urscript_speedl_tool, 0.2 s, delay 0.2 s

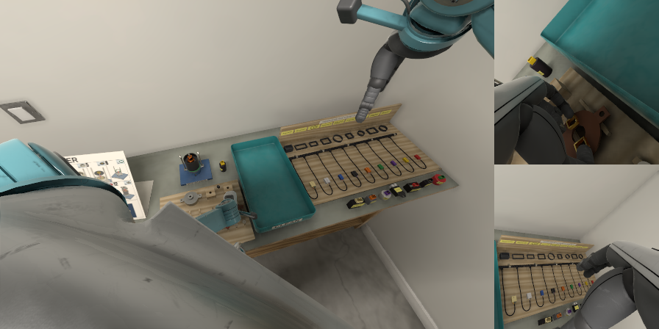R 225 205 310, 0 100 0, 55 0 84, 96, tips 15 -12 123, 21 106 124, 4 106 125. L -61 765 348, 0 100 0, 15 0 -99, 26, tips 16 -18 107, 16 -76 108, 7 -44 70. Base. Camera 782, 0 79 61, 100 0 0

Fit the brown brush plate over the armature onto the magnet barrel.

speedl(in_tool([0.000, 0.000, 0.000, 0.00, 0.00, 0.00]), a=5) # right
rq_move(0) # right
set_thumb([0.000, 0.000, 0.000]) # right
set_index([0.000, 0.000, 0.000]) # right
set_middle([0.000, 0.000, 0.000]) # right
speedl(in_tool([-0.002, -0.002, -0.039, 0.00, 0.00, 0.00]), a=5) # left
rq_move(225) # left
set_thumb([0.006, -0.001, -0.004]) # left
set_index([0.003, 0.006, -0.001]) # left
set_middle([0.002, 0.000, -0.005]) # left
set_base([0.000, 0.000, 0.00])
